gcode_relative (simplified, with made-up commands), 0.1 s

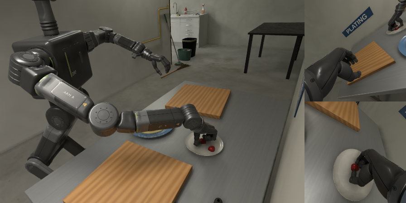R 641 -113 0, 0 0 -100, 71 71 0, 13, tips 17 26 106, 18 64 108, 6 44 74, -10 40 66, -22 39 60. L 440 341 176, 38 -14 -91, -86 32 -41, 32, tips 15 -23 124, 21 -70 125, 4 -71 125, -13 -71 122, -28 -72 110. Base. Camera 547 -786 579, -15 87 -47, 99 13 -8

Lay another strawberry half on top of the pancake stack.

T1 G91 G1 X0.0 Y0.0 Z0.0 A0.0 B0.0 C0.0 S5.2
T1 M100 (thumb) 0.0 1.3 0.2
T2 G91 G1 X0.0 Y0.0 Z0.0 A0.0 B0.0 C0.0 S32.4
